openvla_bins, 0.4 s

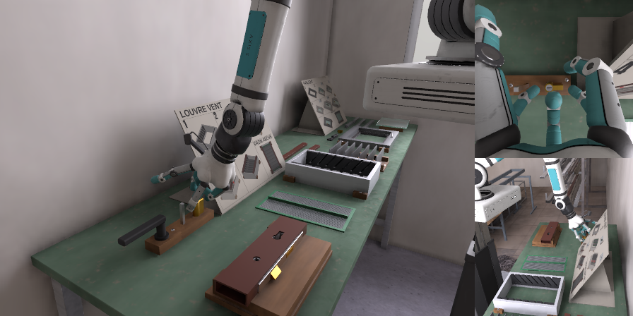R -100 101 809, -45 72 54, 90 36 26, 96, tips 0 -113 133, 37 -12 147, 20 28 147, 12 -17 93, -33 -11 147. Base. Camera 423, 1 -95 -32

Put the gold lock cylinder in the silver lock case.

128 128 129 128 130 128 138 128 128 128 128 128 128 122 119 127 128 128 128 138 131 127 128 128 128
